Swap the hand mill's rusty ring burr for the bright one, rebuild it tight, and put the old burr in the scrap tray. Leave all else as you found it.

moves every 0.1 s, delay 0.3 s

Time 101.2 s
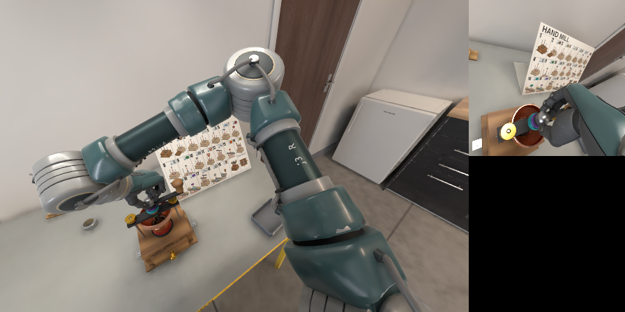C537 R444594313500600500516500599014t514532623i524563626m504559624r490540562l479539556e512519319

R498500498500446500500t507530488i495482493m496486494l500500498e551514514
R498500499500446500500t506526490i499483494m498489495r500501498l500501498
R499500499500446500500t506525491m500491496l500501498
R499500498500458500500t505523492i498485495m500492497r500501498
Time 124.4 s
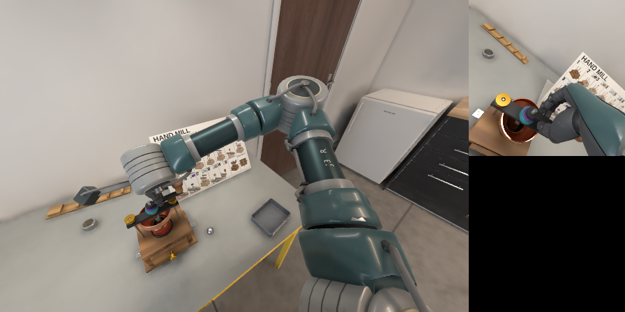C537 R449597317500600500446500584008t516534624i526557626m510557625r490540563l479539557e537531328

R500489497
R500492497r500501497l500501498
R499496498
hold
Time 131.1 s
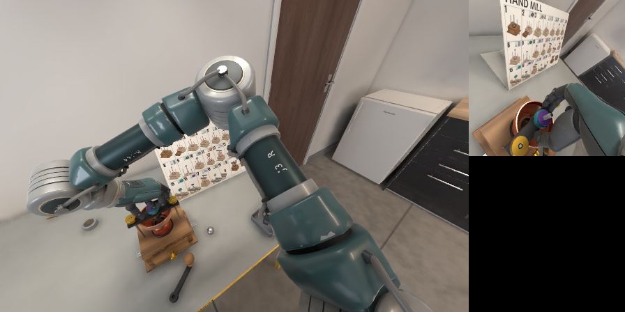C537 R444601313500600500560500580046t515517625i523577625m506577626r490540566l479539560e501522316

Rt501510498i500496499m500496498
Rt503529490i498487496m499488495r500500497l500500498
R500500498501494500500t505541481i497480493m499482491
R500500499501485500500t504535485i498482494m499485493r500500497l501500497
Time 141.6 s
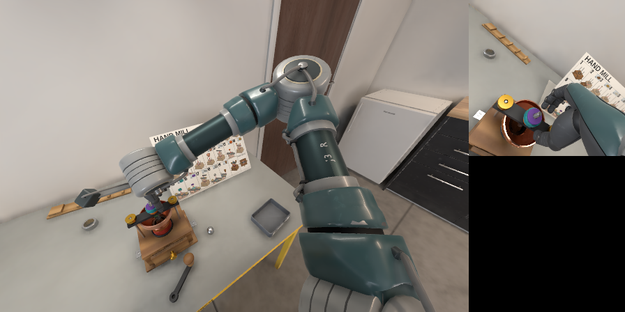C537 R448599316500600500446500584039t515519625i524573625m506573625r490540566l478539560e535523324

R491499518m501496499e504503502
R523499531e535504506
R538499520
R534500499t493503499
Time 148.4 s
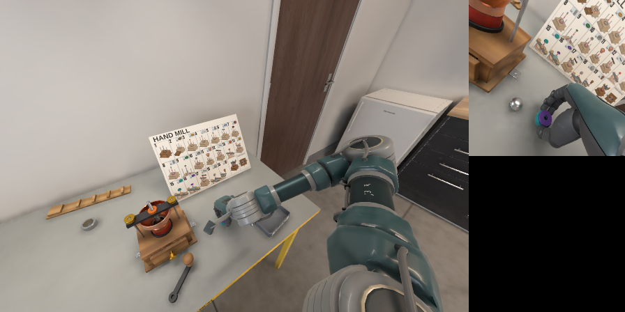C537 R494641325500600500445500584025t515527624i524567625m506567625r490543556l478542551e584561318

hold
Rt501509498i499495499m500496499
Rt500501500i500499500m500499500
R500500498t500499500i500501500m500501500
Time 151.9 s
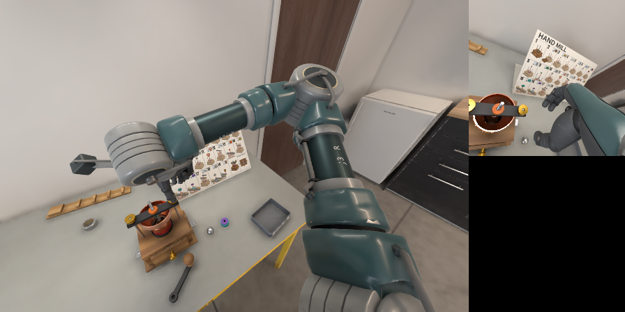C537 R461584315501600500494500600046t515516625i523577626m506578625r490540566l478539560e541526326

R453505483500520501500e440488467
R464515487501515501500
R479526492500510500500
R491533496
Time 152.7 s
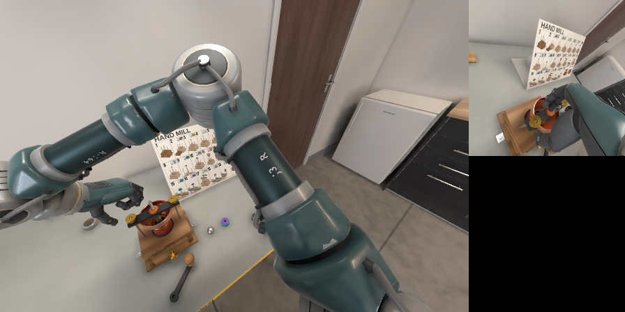C537 R432595305501600499538500593046t515516625i523577626m506578625r490540566l478539560e495518310

R500502498
hold
hold
Rt500503500i500497500m500498500
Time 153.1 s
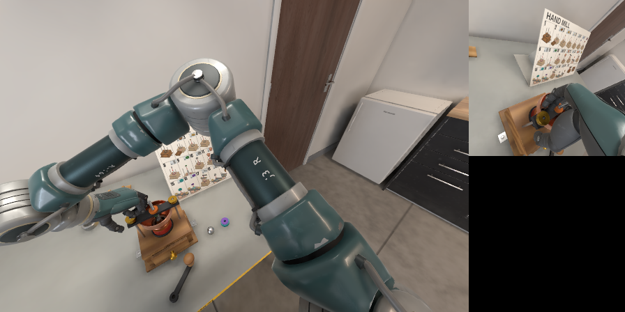C537 R432602305501600499538500593046t515516625i523577626m506578625r490540566l478539560e493523311

Rt500509500i500492500m500492500
Rt500513500i500487500m500488500
Rt500512500i500487500m500488500
Rt500505499i500496499m500497499
Rt502520493i499489496m499491496r500500498l501500498
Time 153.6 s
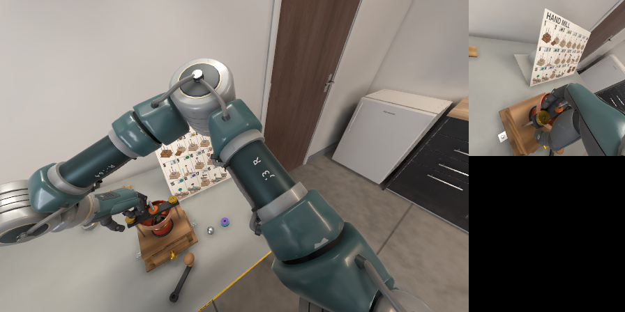C537 R432602304500600499537500593036t515522625i524572626m506573625r490540566l478539560e492523311

Rt504537482i497481492m499484491r500500497
Rt506545474i496475489m499479489l501500497
R500499499501499500500r500500497
R501499500501491500500t504539480i497475491m499481492r500500497l501500497
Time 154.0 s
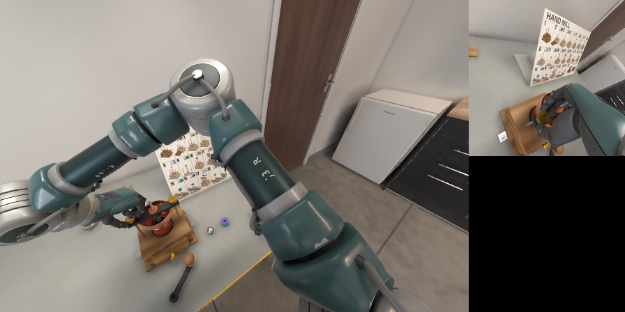C537 R432602304500600499537500593019t516531624i524565625m506564624r490540565l479539559e493523311

R501499500500480500500t504535482i499477492m499483493
R501499500500465500500t503535482r500500497l500501498
R500499501500454500500t503534483i497479492m501487494l500500498e534494516
R500499501500448500500t503530486i496482493m501489495r500501497l500500498
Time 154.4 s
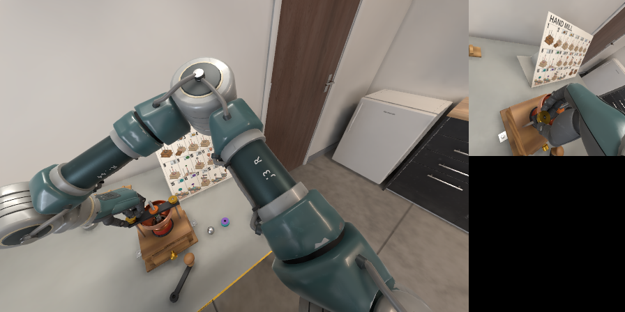C537 R432602305501600500530500595016t516532623i523565625m505562623r490540561l479539555e493522311

R500500501500447500500l500501498
R499500501500446500500r500501498e548507521
R499500501501448500500
R499499500501465500500t504530487i497484494m501490496r500501499l500501499
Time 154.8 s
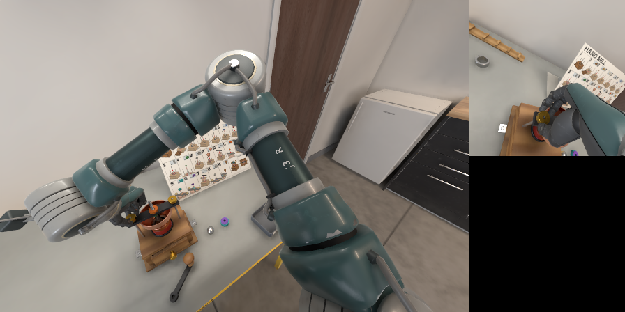C537 R432602305500600500467501595016t515532623i525564625m505562624r490540558l479539553e505520317

Rt504529488
R498500499500497500500r499501499l500501499
Rt503528488m500490496r499501499
hold
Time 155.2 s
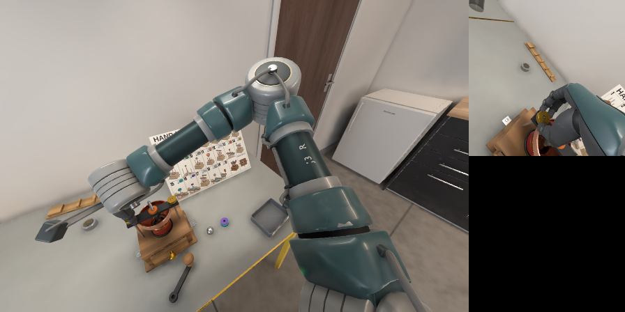C537 R432602305500600500420500560016t515532623i525564625m506562624r490541557l478541552e521523323

R498500499499503500500t502516495i498491497m500495498
R498500498499508500500t500501500i500499500m500499500
R492500496500509500500t500499500i500501500m500501500r500499500
R481500493500506500500t501499500i500502500m500501500
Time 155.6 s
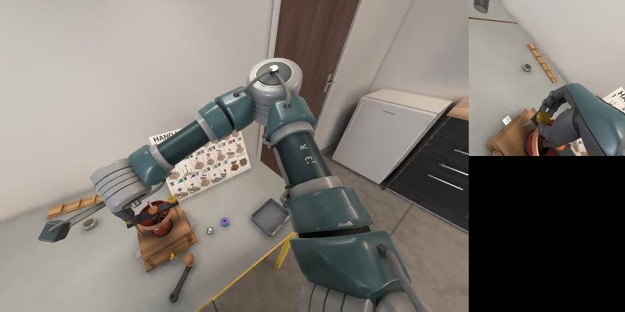C537 R432602305500600500420500560016t515531623i525564625m506562624r490542556l478542551e522524324

R483500499t502500500i500503500m500502500
R503499517t502502499i500504500m500503500
R524500523t500499499i499505500m500506500r500500502l501498502
R532500510m500505501r500499506l501497503
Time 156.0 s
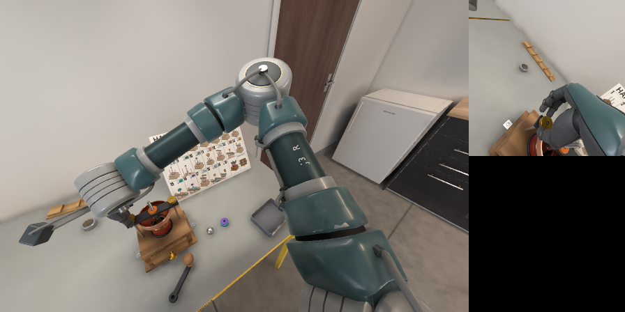C537 R427602304500600500425500566025t513524625i525565625m506563624r490541556l478542551e517523323

R518500488t492505499i499502500r500499505l500499504e508494499
R491500467t498501500m500502501l500499503
R472500469t500501500r500501504
R468501486l501500502
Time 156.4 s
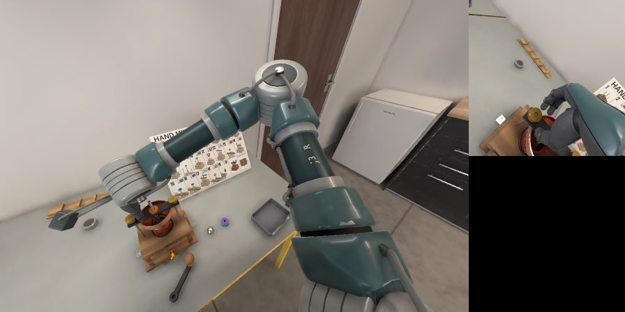C537 R435602308500600500425500566032t515522624i525570625m506569625r490540560l479539553e524524324

R484500512t501500500l501500502
R509499532r500500502
R528499529l500500502
R532500509t495502500r500499501
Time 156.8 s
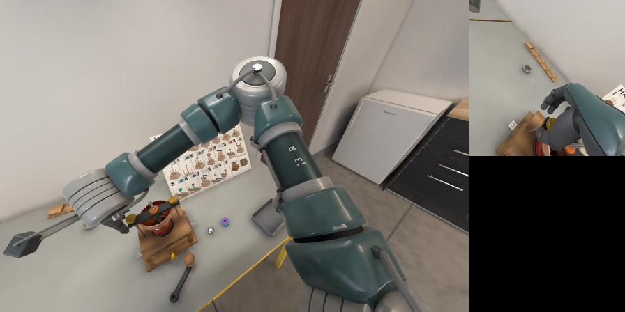C537 R427602302501600500425501566032t514523624i524570625m506571625r490541564l479539556e515523322

R516500485t494506500r500499501l500500502e507495499
R490500466t499502500e475492491
R472500469
R469500487t501500500i500495500
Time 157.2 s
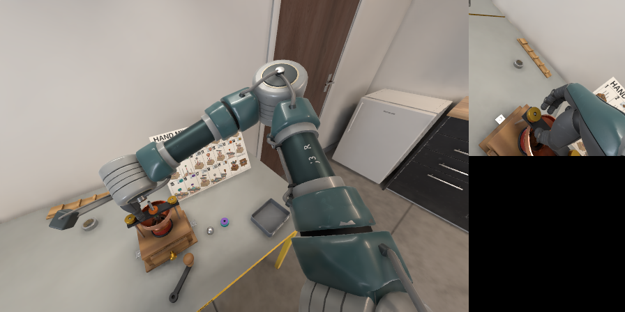C537 R435602308500600499425500567033t515522624i524570625m506571625r490541566l478539558e524524324

R484500512500500500500m501496499
R509499532
R527500528
R532500508
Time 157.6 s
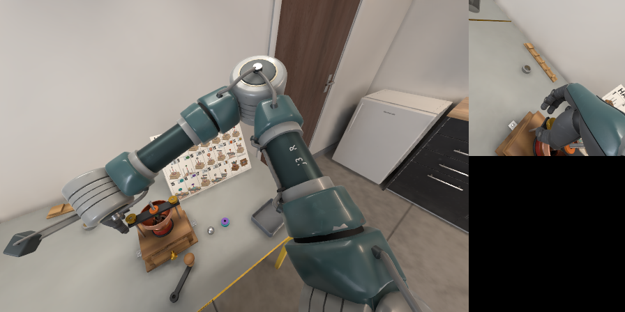C537 R427602302501600500425501567032t515524624i524570626m506571625r490540566l478539560e515523322

R516500485t493506499
R491500466t498502500
R472499469e462494489
R468500487t501500500i500495499
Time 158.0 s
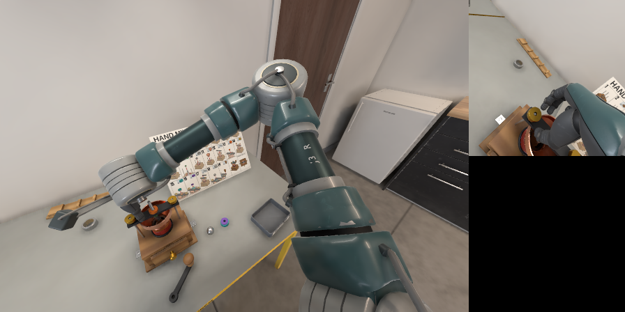C537 R435602308500600500426500567032t516522625i524570626m507570625r490540566l478539560e524524324

R483499511m500496499
R509499531
R528500529
R532500509
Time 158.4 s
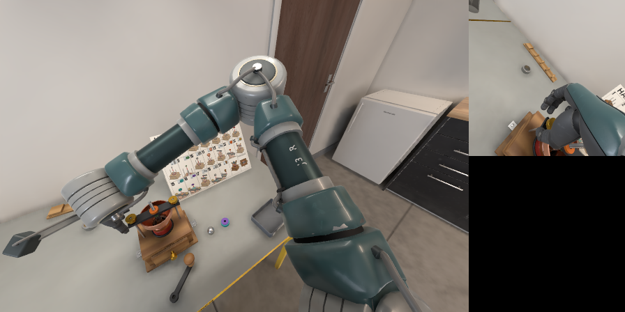C537 R427602302501600500426500567032t515524625i524570626m507570625r490540566l478539560e515523322

R516500485t493506499
R490500466t499502500
R472500469e462495489
R469500487t501500500
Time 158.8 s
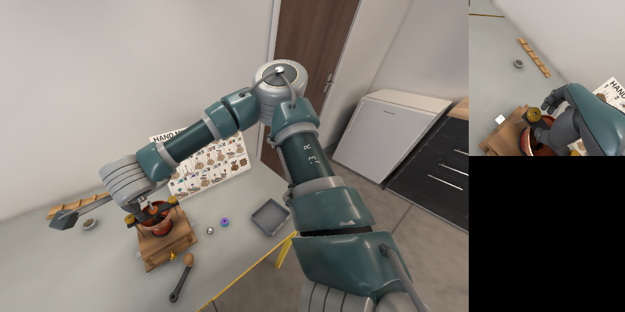C537 R435602308500600500426500567032t515522625i524570625m506570625r490540566l478539560e524524324

R484499511
R509499532
R527500529
R532500509
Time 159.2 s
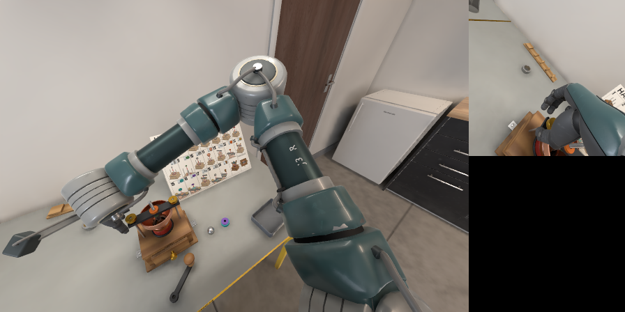C537 R427602302501600500426500567032t515524625i524570625m506570625r490540566l478539560e515523322

R516500485t494506499
R491500466t499502500
R472500468e462494489
R468500487
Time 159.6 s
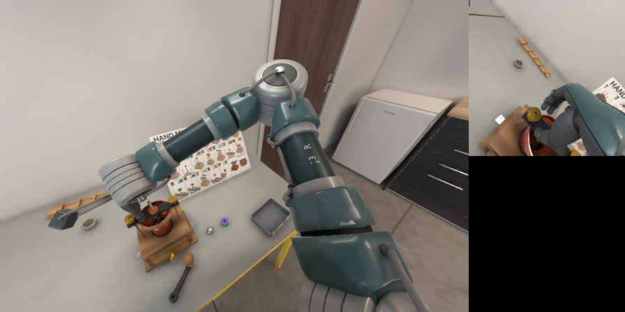C537 R435602308500600500426500567033t515523625i524570625m506570625r490540566l478539560e524524324

R483499511
R509499532
R528500529t500499500
R532500509
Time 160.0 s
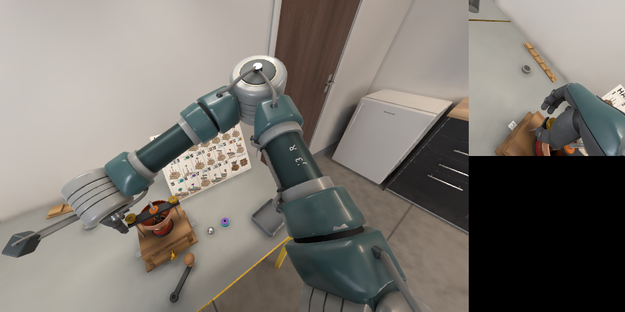C537 R427602302501600500426500567032t515524625i524570625m506570625r490540566l478539560e515522322

R516500485t493506499
R490500466t499502499
R472499469t500501500
R469500487e470499492
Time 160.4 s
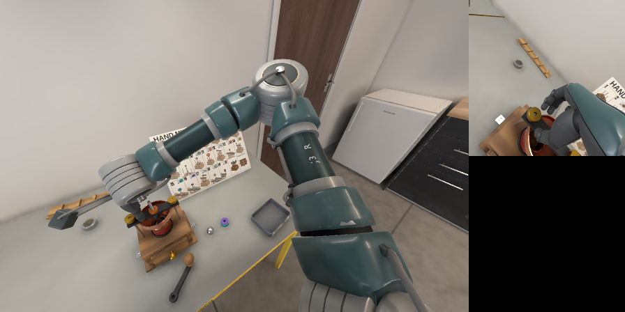C537 R435602308500600500426500567033t515522625i524570625m506570625r490540566l478539560e524524324

R484499511
R509499531
R527500529
R532500509
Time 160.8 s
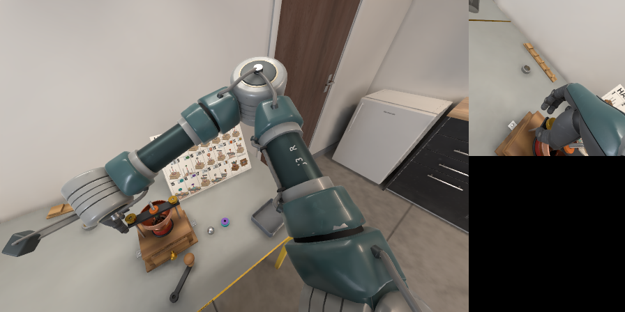C537 R427602302501600500426500567032t515523625i524570625m506570625r490540566l478539560e515523322

R516500485t494506499
R490500466t499502499
R472500469
R469501487t501500500e470499492
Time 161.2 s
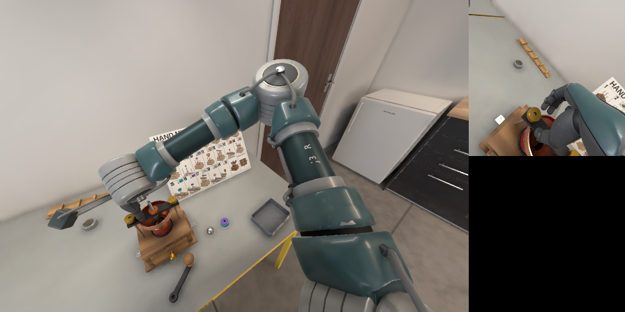C537 R434601309500600500426500567033t516522625i524570625m506570625r490540566l478539560e525524324

R484499512
R509499531
R527499528
R532500509
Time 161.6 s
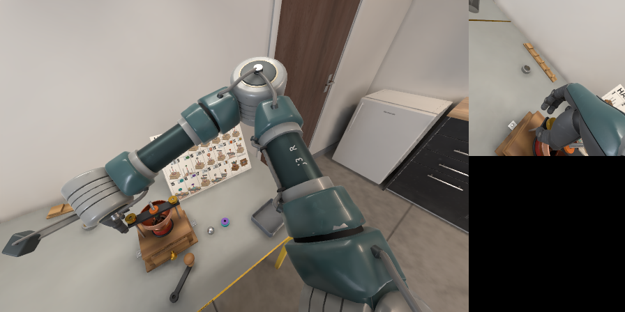C537 R428602301501600500426500567032t515524624i524570625m506571625r490540566l478539560e515523322

R516500486t493506499
R491500466t498501500
R472500468
R468501487t501500500
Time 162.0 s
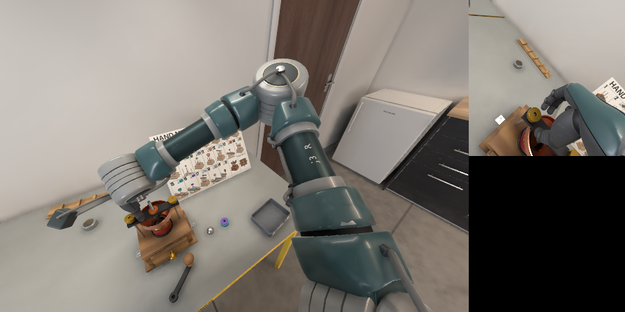C537 R435601308500600500426500567032t516523625i524570625m506570625r490540566l478539560e525524324

R483500512t501500500e494503500
R509499532e523503507
R528499528
R532500508
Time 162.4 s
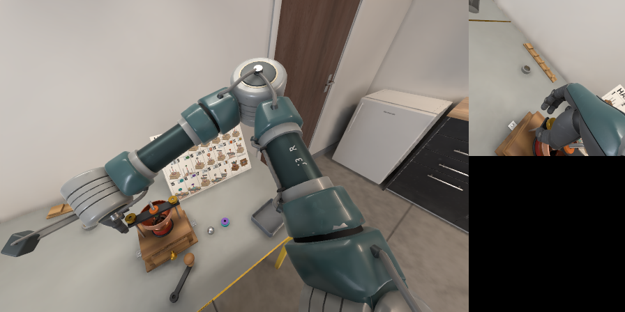C537 R427601302501600500426500567032t515523624i524570625m506570625r490540566l478539560e515523322

R523500493t493506499
R511500489t498502500
Rt500501500
Rt501500500
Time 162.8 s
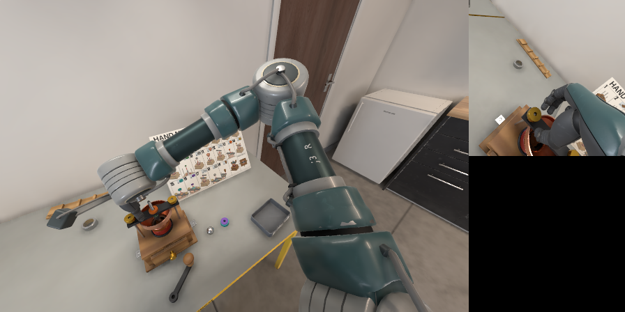C537 R435601308500600500426500567033t516522625i524570625m506570625r490540566l478539560e524524324

hold
R498499496
R486499483
R473500470
R467500477
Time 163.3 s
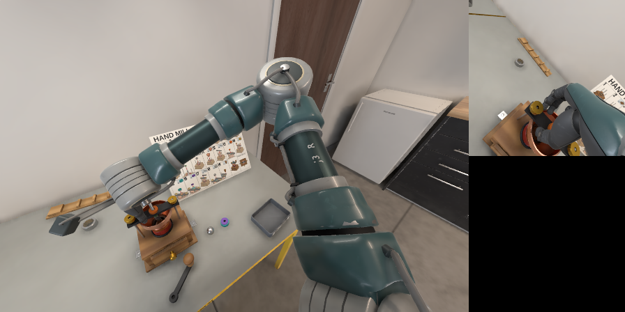C537 R437601307500600500426500567032t515523624i523571625m506570625r490540566l478539560e527523324

R473500499i501496499
R497499524i500499500e510503504
R521500534
R531499519
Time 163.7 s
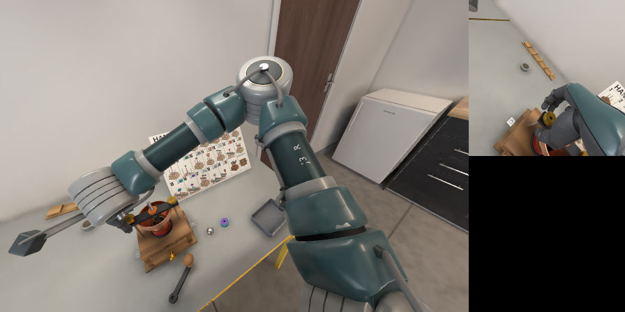C537 R429601300501600500426500567033t515523624i524571626m506572626r490540566l478539560e516523322

R527500498t493505499
R503500473
R479500464
R468500477
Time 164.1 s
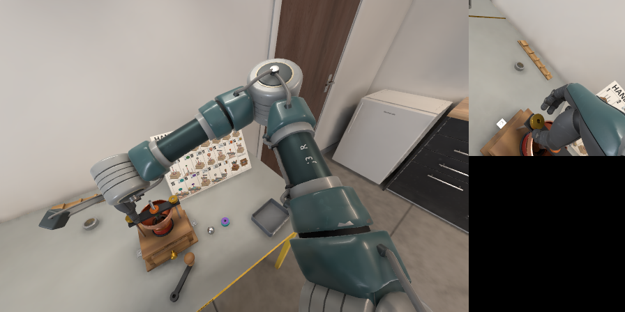C537 R433601310500600500426500567034t517521625i524570625m506570625r490540566l478539560e524524324

R473500499t501500500m500498500
R497499523
R520500533e532503509
R531500518
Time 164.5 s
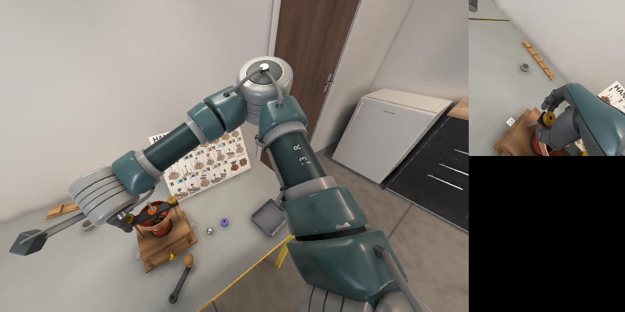C537 R429601300500600500426500567033t514523624i524571626m506572626r490540566l478539560e516523322

R527499498t493505500
R503500473t498503500
R479499464t499501500
R468501477
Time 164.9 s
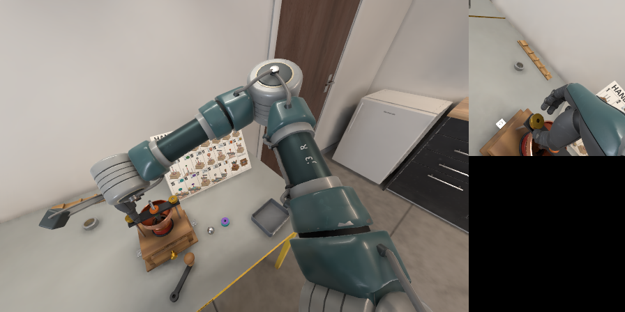C537 R433601310500600500426500567034t517521625i524570626m506570626r490540566l478539560e524524324

R474501500
R497499525
R520499533e532503509
R531500518
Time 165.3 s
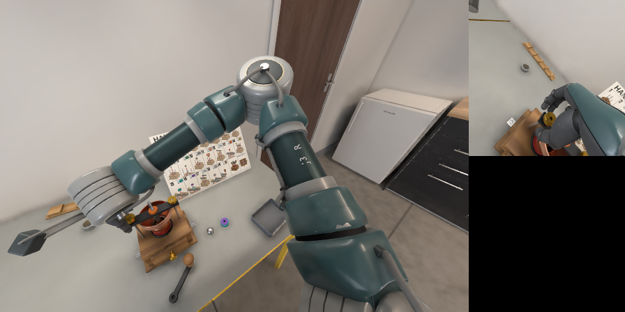C537 R429601300500600500426500567033t515524624i524571626m506572626r490540566l478539560e516523322

R526500497
R503500472
R480499464
R479501480
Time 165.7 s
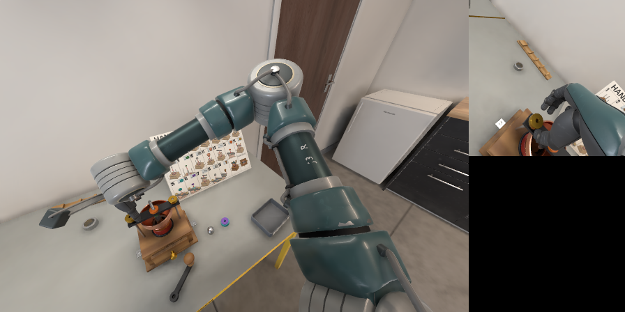C537 R432601310500600500426500567036t516519625i524570626m506570626r490540566l478539560e524524325

R494501504
R504499516
hold
hold
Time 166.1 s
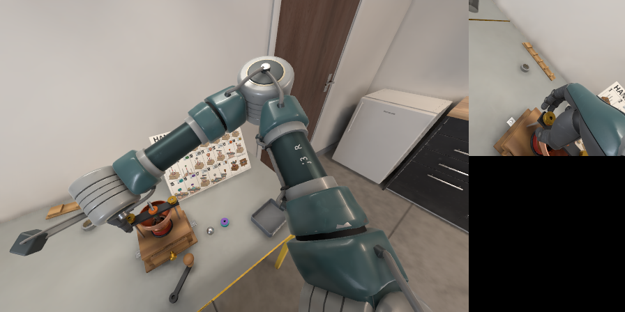C537 R431601300500600500425500567033t515523624i524571626m506573626r490540566l478539560e518523322

hold
R499500498
hold
hold
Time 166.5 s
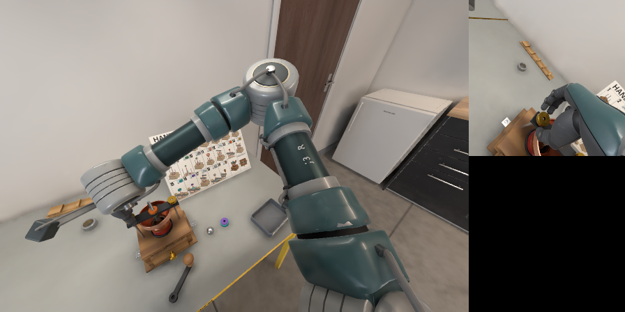C537 R431601305500600500426500567032t515523624i524570626m506570626r490540566l478539560e520524323

R500500499
R500500499
hold
hold
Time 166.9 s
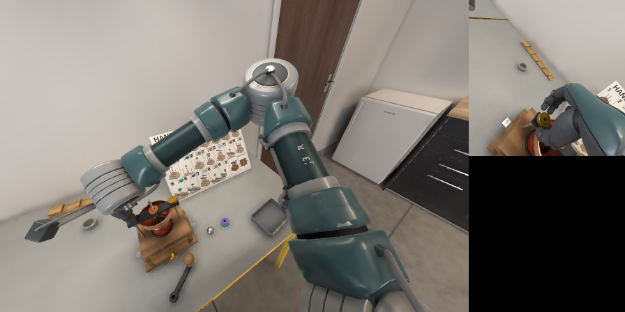C537 R431601305500600500426500567032t515523624i524570626m506570626r490540566l478539560e520524323

Rt500505500i500494500m500494500
hold
Rt500505500i500494500m500494500
Rt500505500i500495500m500495500
Rt500503499i500498499m500498499
Rt501509497i499496498m500496497r500500498l501500499
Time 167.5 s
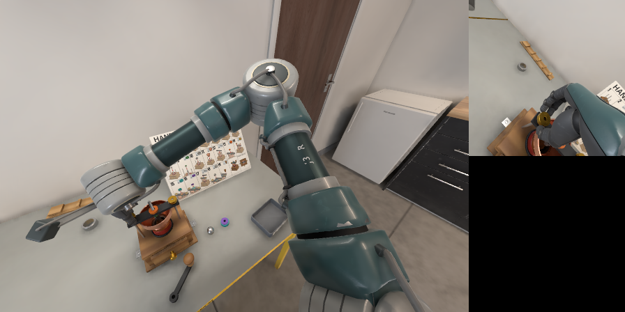C537 R431601305500600500426500567023t515527625i524565626m506565626r490540566l478539560e520524323

Rt502516495i499493497m500493496r500500497l501500497
Rt502517495i499492498
Rr500500497l501500497
R500498498i499491498m500493498r500500497l501500497
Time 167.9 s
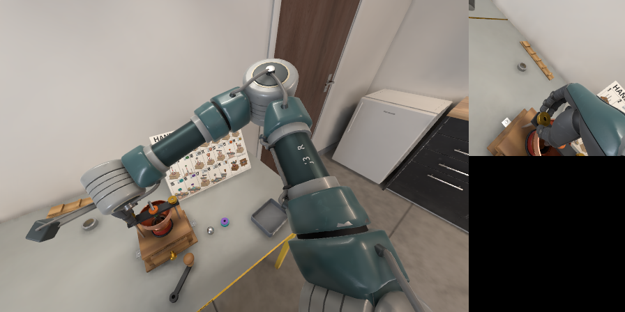C537 R431601305500600500426500567020t515529624i524564625m506563625r490540565l479539559e520524323

R500497498500507500500t501513497i499492498m500494499
R500497499500520500500t501510497i499494498m500495498r500500497l500500498e483492492
R499498498500532500500m500495498l500500498
R499499498500537500500t501512497r500501497
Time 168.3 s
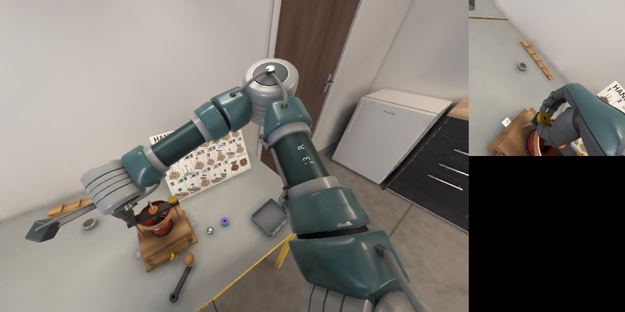C537 R431601305500600500426500567019t515529624i524563625m506563625r490540561l479539555e520524323

R499500498500527500500t501514496i498493498l500501498
R500500499500506500500t502516496i498492498m499494498r500501498
R500500499500481500500t502514496i499493498
R501500499500459499500t502511497i499494498m500495498r499501499l500501499
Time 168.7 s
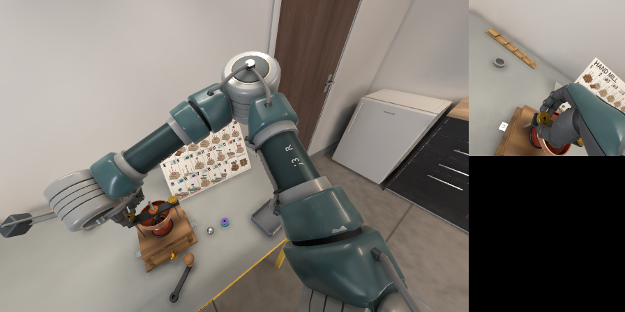C537 R431600305500600500460500592019t515529624i524563625m506563625r490540558l479539553e511521319

R501499499501448499500e545511517
R500498499501447500500i499493498r500501499e543508513
R500496499500452501500t501513496i499492498r500502499l500501500e535504507
R501487500500469501500t501515496m500494498
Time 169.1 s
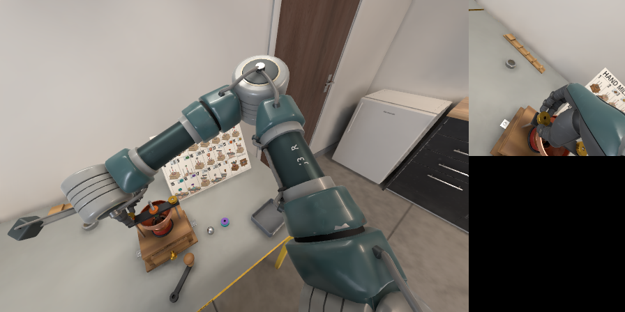C537 R432601305501600499433501574019t515529624i524564625m506563625r490541557l478541551e515522322

R503475501500488501500t501516495i499491497m500493497
R512464506500503500500
R521457513500510500500
R532461520500514500500
